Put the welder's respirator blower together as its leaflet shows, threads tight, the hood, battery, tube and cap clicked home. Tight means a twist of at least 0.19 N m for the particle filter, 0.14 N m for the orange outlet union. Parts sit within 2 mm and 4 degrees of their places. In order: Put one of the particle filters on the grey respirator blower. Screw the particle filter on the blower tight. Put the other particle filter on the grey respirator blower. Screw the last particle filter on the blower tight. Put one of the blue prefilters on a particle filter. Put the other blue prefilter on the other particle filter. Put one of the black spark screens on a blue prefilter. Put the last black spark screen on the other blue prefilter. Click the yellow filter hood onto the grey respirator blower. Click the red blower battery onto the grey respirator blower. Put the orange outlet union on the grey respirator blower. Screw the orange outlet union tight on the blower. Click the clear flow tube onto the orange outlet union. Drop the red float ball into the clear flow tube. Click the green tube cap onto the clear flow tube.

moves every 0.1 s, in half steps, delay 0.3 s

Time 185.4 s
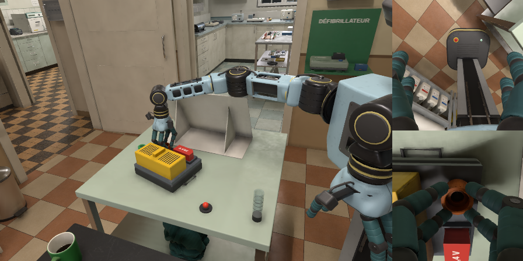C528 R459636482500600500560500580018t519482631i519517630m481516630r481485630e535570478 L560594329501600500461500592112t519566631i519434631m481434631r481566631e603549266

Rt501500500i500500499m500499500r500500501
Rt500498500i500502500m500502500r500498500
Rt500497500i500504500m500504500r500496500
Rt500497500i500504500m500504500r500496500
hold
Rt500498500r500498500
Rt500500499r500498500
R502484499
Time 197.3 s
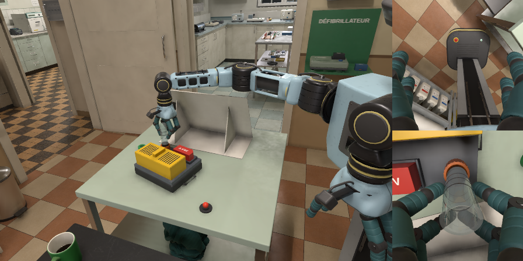C528 R462624486497600503425496566033t519476630i519526631m481510626r481488627e541568484 L560594329501600500461500592112t519566631i519434631m481434631r481566631e603548266

Rm500504501
R504486498m500503500
R504466498
R504432498r500499500
R504398498
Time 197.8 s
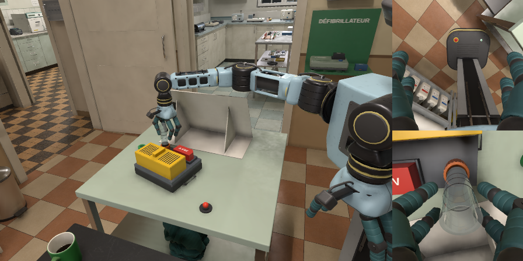C528 R462624486497600502425496566045t519469631i519531631m481528631r481471631e541568484 L560594329501600500461500592112t519566631i519434631m481434631r481566631e603548266

R504370494
R506356489502496499500e486456478
R518376466502486499500
R537422429501472497500
R552480399501458497500
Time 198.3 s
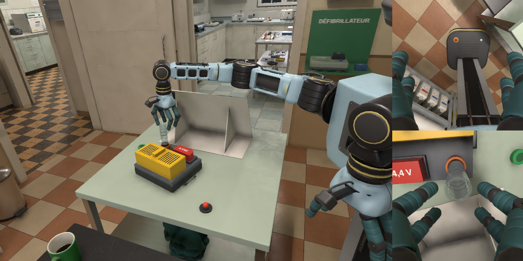C528 R462610486496600502425496566045t519470631i519531631m481530631r481470631e540565484 L560594329501600500461500592112t519566631i519434631m481434631r481566631e603548266

R560530382500452496500
R562560377500450496500
R563574374500450496500
R563578374498448494500
R563580374498448494500
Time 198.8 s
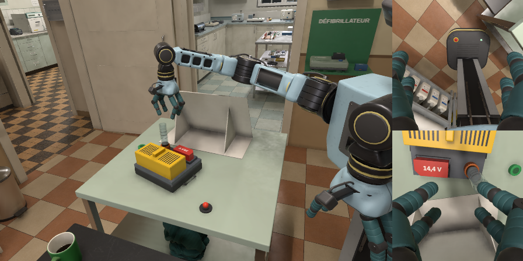C528 R468597472496600503413495550045t519470631i519531631m481530631r481470631e543562485 L560594329501600500461500592112t519566631i519434631m481434631r481566631e603548266

R563580374496448495500
R565580374496448495500e485504487
R565580374496448495500e477502482
R564580376497448497500e468500472
R561582380497450497500
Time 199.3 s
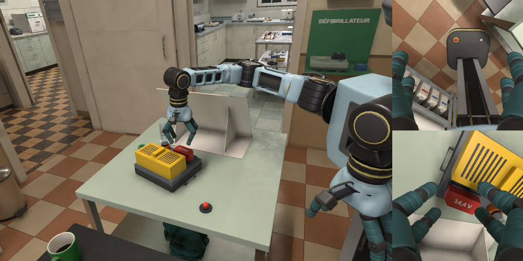C528 R481614444498600503401498512045t519470631i519531631m481530631r481470631e544567487 L560594329501600500461500592112t519566631i519434631m481434631r481566631e602548266

R558584388497454497500
R551580408497462497500
R537570436497474497500
R523550462497484499500
R513530484
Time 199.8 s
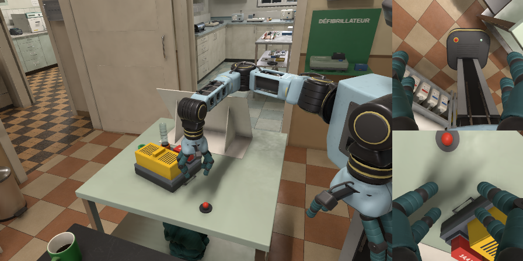C528 R492629422499600502402499480045t519470631i519531631m481530631r481470631e538567482 L560594329501600500461500592112t519566631i519434631m481434631r481566631e602549266

hold
R504502498
hold
hold
hold
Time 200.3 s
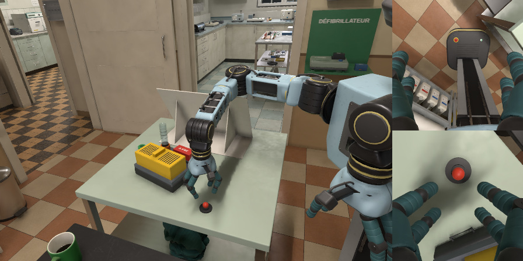C528 R496639413500600501405500468045t519470631i519531631m481530631r481470631e534569478 L560594329501600500461500592112t519566631i519434631m481434631r481566631e603549266

R502514499t500505500i500496500m500495500r500505500
R501530497
R501546497t500505500i500496500r500505500
R501550497497498499500t500503500i500496500m500496500r500504500
R502546499t500503499i500495499m500495499r500505499
R502536499498500501500t500512496i500482495m500482494r500518494
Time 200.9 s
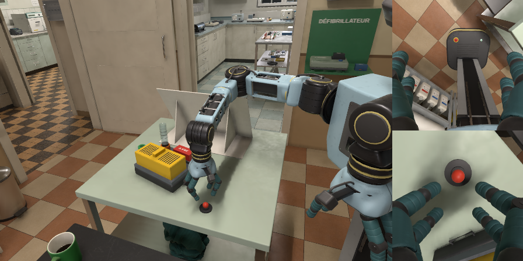C528 R496642413500600501405500468038t519474631i519528631m481527631r481473631e534569477 L560594329500600500461500592112t519566631i519434631m481434631r481566631e603549266

R503522501t500504499i500495499m500494499r500506499
R502510499t500497501i500503501m500504501r500496501
Ri500507503r500491503
Ri500505502m500506502
hold
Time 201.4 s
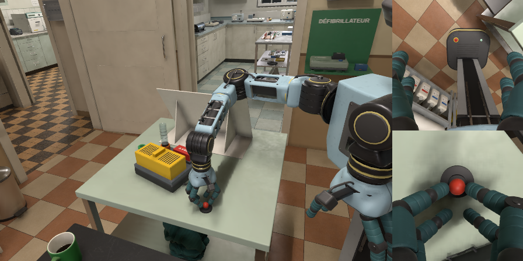C528 R496650413500600500405500468022t519480630i519519629m481517629r481483629e533572476 L560594329501600500461500592112t519566631i519434631m481434631r481566631e603549266

hold
Rt500504500i500495500m500496500r500505500
Rm500495500
Rt500504500i500495500m500495500r500505500
Rt500504500i500495500m500495500r500505500
Rt500504500i500495500m500495500r500505500
Rt500504500i500495500m500495500r500505500
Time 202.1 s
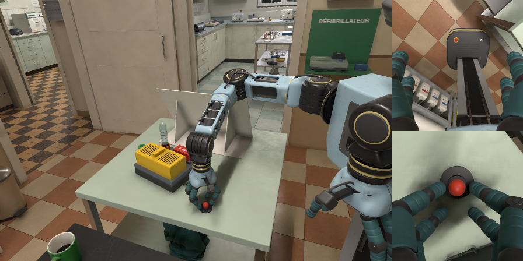C528 R496651413500600500405500468024t519480631i519520631m481521631r481480631e533572476 L560594329501600500461500592112t519566631i519434631m481434631r481566631e603549266

Rt500499500i500500499m500495500r500505500
Ri500500499m500495500r500505500
Rm500495500r500505500
Rm500495500r500505500
Rm500495500r500505500
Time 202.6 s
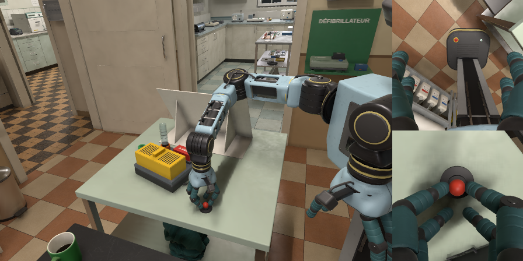C528 R496650413500600500405500468018t519482631i519517631m481513631r481488631e533572476 L560594329501600500461500592112t519566631i519434631m481434631r481566631e603549266

Rm500495500r500505500
Rt500503499i500496499m500497498r500504498
Rt500507498i500490497m500491495r500510495
Rt500511496i500484494m500485492r500515491
Ri500484494r500515492
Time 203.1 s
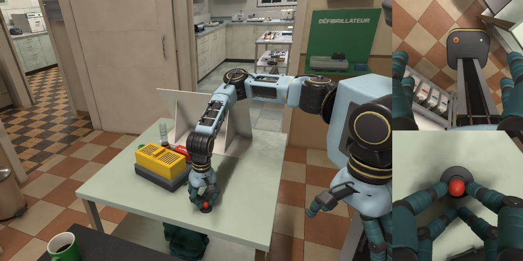C528 R496651413500600500405500468019t519481631i519517631m481507632r481494632e533572476 L560594329501600500461500592112t519566631i519434631m481434631r481566631e603549266

R503488501
R503470501
R503438501e505478507 Le498500501
R502406499
R498382510500506500500
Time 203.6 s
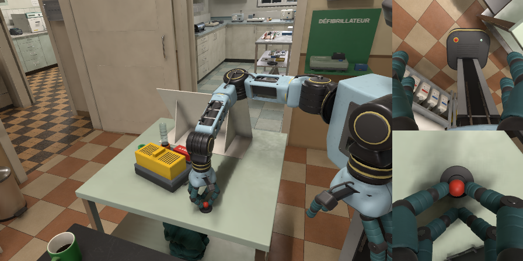C528 R496649413500600500405500468015t519484630i519514630m481506630r481495630e533572476 L560594329501600500461500592112t519566631i519434631m481434631r481566631e603549266

R489372529500514500500
R475380559502528499500
R462402588502542499500
R450426611502554499500
R445446624502560499500
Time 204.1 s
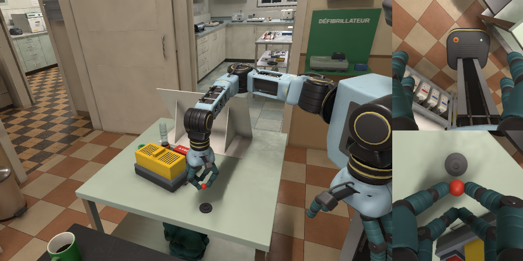C528 R494627417499600499403499475015t519484630i519514631m481506630r481495630e537566481 L560594329501600500461500592112t519566631i519434631m481434631r481566631e602548266

R443456630502564499500
R442458632502564499500
R442460632502566499500
R442460632503564501500
R442460632503566501500
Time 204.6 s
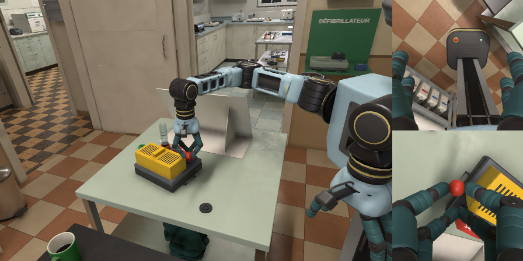C528 R484616439500600499401500511015t519484630i519514631m481506630r481495630e543566486 L560594329501600500461500592112t519566631i519434631m481434631r481566631e603548266

R442460632503564501500e488486488
R443462630503564501500e476480480
R447462623503560503500e469478474
R456466609503554503500e468478471
R465474585505542502500
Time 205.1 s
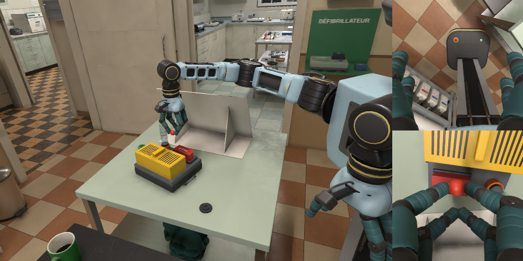C528 R471608466501600499416501554015t519484630i519514631m481506630r481495630e544566487 L560594329500600500461500592112t519566631i519434631m481434631r481566631e603549266

R478482555505528502500
R489488529
hold
R502496504501502502500
hold
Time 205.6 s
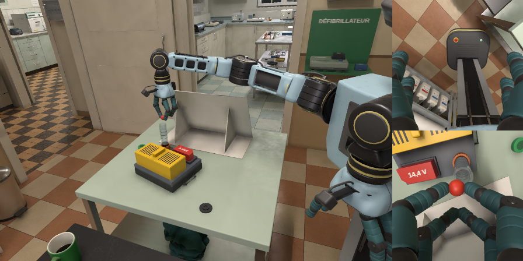C528 R463602485501600500437501577015t519484630i519514631m481506630r481495630e539562482 L559594329500600500461500592112t519566631i519434631m481434631r481566631e603549266

hold
R501506497
R498512496
R497522497
R497526497
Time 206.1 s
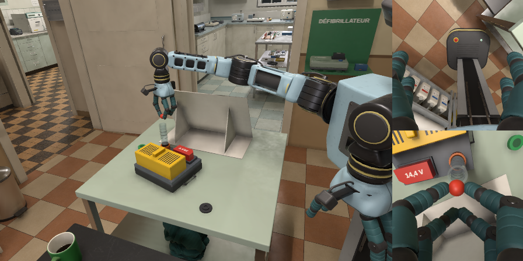C528 R463602486500600500438500578015t519484630i519514631m481506630r481495630e538561481 L560594329501600500461500592112t519566631i519434631m481434631r481566631e603549266

R499526498
R501520497
hold
R504504498
hold
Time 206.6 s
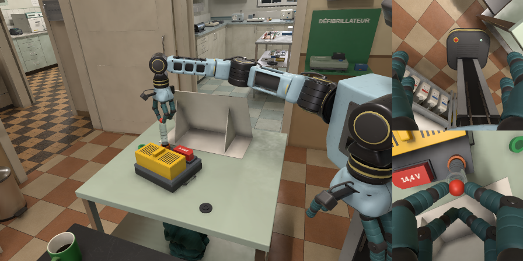C528 R461607485500600500438500578015t519484630i519514631m481506630r481495630e538563481 L559594329501600500461500592112t519566631i519434631m481434631r481566631e603549266

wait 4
R506496498
hold
hold
hold
Rt500507498i500488495m500489495r500511495
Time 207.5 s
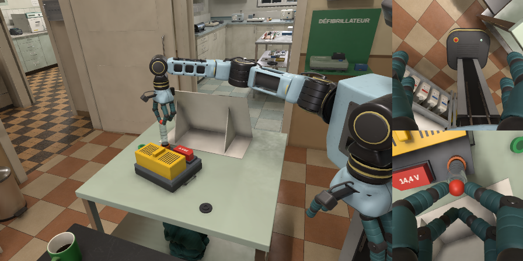C528 R462608485500600500438500578015t519484630i519514631m481506630r481495630e538563481 L560594329501600500461500592112t519566631i519434631m481434631r481566631e603549266

Rt500502499i500496498m500496498r500504498
Rt500499500i500501500m500501500r500499500
Rt500497500i500503500m500503500r500497500
Rt500495500i500505500m500505500r500495500
Rt500490500i500510500m500515500r500484500
Rt500494500i500506500r500485500
Rt500499500m500511500r500488500
R503496497500498500500
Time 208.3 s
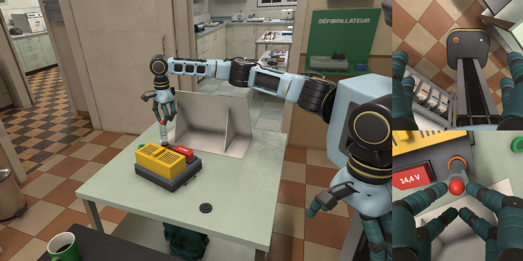C528 R462608485500600500438500578022t519480630i519518631m481509631r481492631e538563481 L560594329501600500461500592112t519566631i519434631m481434631r481566631e603549266

R510482489500494500500
R521468473500488500500
R543464444500474500500t500500501
R565468413500458500500
R583476390500446500500
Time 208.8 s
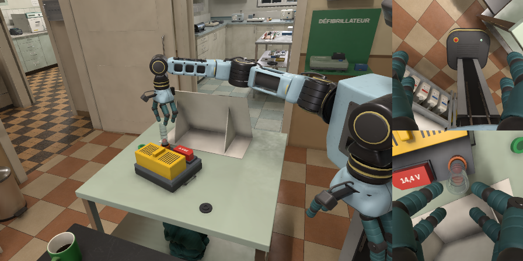C528 R462607485500600500437500578032t519476630i519524631m481524631r481477631e538563481 L559594329501600500461500592112t519566631i519434631m481434631r481566631e603549266

R593484377499440498500
R595488372499438498500
R596490371498436496500
R596490371498436496500
R596490371498436496500
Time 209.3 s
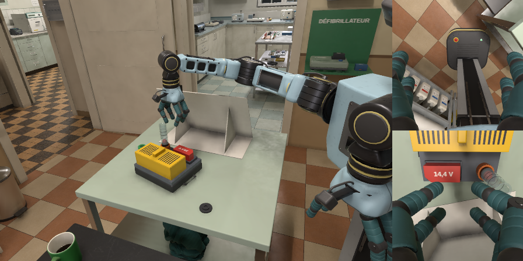C528 R474602468499600501418498557032t519476631i519524631m481524631r481476631e546565488 L560594329501600500461500592112t519566631i519434631m481434631r481566631e603549266

R596492371498436496500
R596492371498436496500e482482484
R596492369498436496500
R596490371498436496500
R596490371498436496500
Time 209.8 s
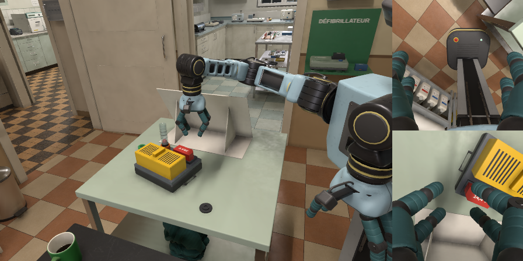C528 R495600439499600501401499510032t519476631i519524631m481524631r481476631e547565489 L560594329501600500461500592112t519566631i519434631m481434631r481566631e602549266

R596490371499438498500
R594492374499438498500
R589492383499442498500
R574494405498452496500e454466435
R556496428498464496500e467472449
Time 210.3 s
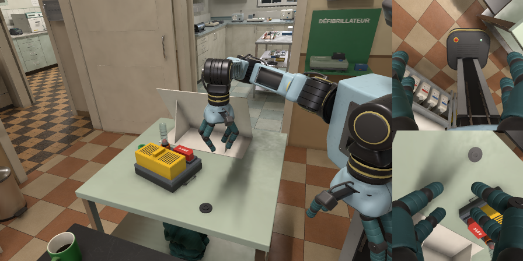C528 R512598415499600501405499470032t519476631i519524631m481524631r481476631e540560483 L560594329501600500461500592112t519566631i519434631m481434631r481566631e602549266

R534498457
R517498479497490499500
hold
hold
hold
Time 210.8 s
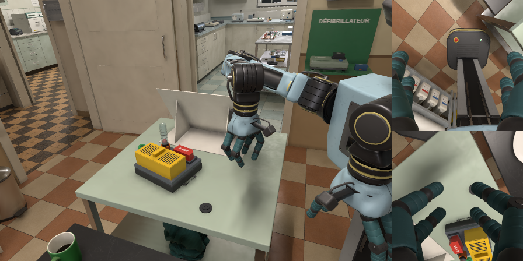C528 R526597396500600502419501441032t519476631i519524631m481524631r481476631e531553470 L560594329501600500461500592112t519566631i519434631m481434631r481566631e602549266

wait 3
R503500501
hold
hold
B499499501
B495497503
B489495506
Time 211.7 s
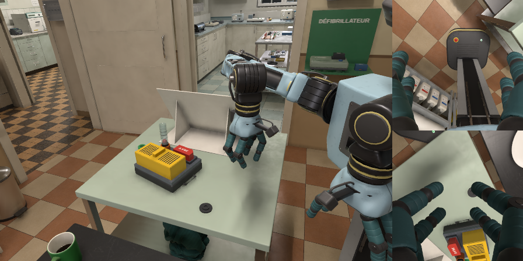C528 R526597395500600501420500441032t519476631i519524631m481524631r481476631e531553470 L560594329501600500461500592112t519566631i519434631m481434631r481566631e603549266

B483492509
B477488512
R504498505 B471485516
B466483519
B462480521
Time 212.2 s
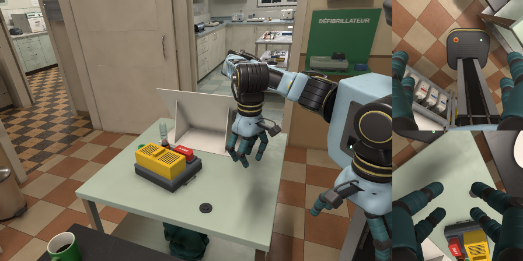C528 R528597397500600501421500439032t519476631i519524631m481524631r481476631e533553472 L563594331501600500460500592112t519566631i519434631m481434631r481566631e607548269

B457477523
B453475526
B449473529
B445470531
B441468532
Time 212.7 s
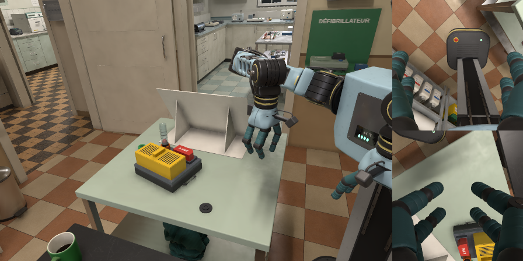C528 R541597406500600501425500434032t519476631i519524631m481524631r481476631e540553482 L580594343501600500453500588112t519566631i519434631m481434631r481566631e629548284

B439467533
B438466535
B436465536
B434465536
B434465537
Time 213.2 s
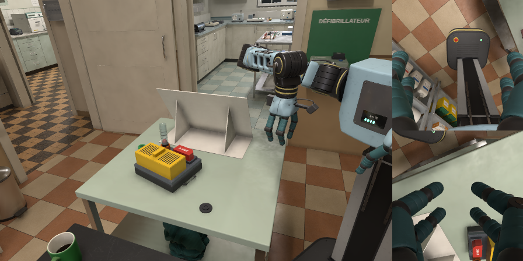C528 R560597423500600501433500426032t519476631i519524631m481524631r481476631e550553498 L606594365500600500444500583112t519566631i519434631m481434631r481566631e660549312

B434464537
B434464537
B435465536
B437466535
B439467534
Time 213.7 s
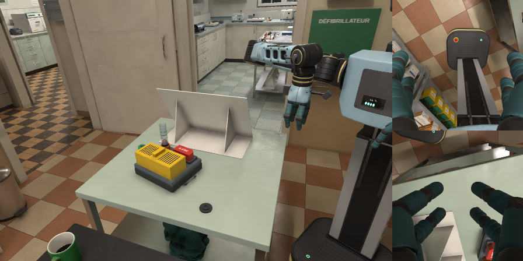C528 R580597448499600500445500417032t519476631i519524631m481524631r481476631e560553523 L635594397500600500432500573112t519566631i519434631m481434631r481566631e699549357

B441468533
B443470531
B447472529
B451474527
B455476525
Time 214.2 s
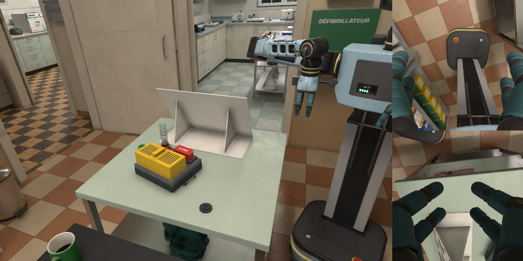C528 R595597471499600500456500410032t519476631i519524631m481524631r481476631e566553542 L656594428500600500423500564112t519566631i519434631m481434631r481566631e724549395

B460479522
B465481519
B470484517
B475487514
B481490511
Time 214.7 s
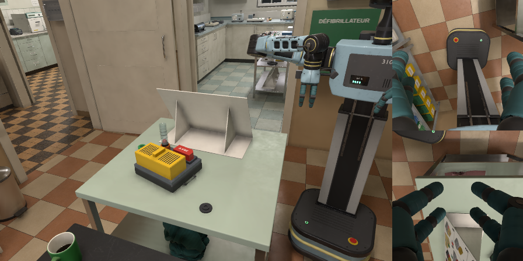C528 R603597489499600500464500407032t519476631i519524631m481524631r481476631e568553555 L667594450500600500418500557112t519566631i519434631m481434631r481566631e737549420

B487493507
B492497504
B497498502
B499496502
B498490504
